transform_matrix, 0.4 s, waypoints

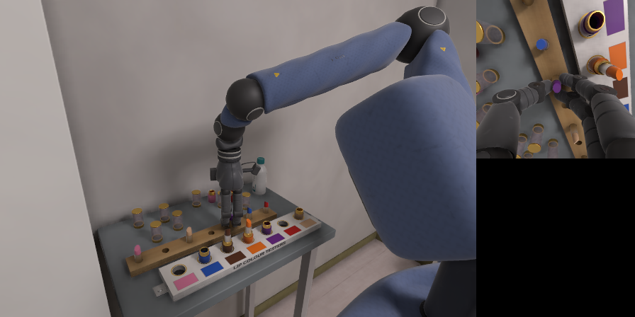R 551 21 44, 0 0 -100, -98 21 0, 5, tips 0 -16 176, 15 15 179, -15 8 177. Base. Camera -24 258 469, 85 -39 -37, -41 -91 2
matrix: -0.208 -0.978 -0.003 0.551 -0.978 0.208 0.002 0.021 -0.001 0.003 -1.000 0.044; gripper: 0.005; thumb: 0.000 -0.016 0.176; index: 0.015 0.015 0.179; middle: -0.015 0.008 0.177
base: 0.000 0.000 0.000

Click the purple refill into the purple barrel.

matrix: -0.208 -0.978 -0.004 0.549 -0.978 0.208 -0.001 0.018 0.002 0.004 -1.000 0.072; gripper: 0.000; thumb: 0.000 -0.005 0.172; index: 0.015 0.003 0.174; middle: -0.015 0.003 0.175
